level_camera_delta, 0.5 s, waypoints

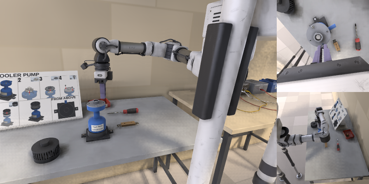R -157 236 667, 0 100 0, -5 0 100, 8. Base. Camera 441, 1 31 95, 100 -4 0

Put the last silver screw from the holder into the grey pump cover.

R500511501500485500497 B500500500
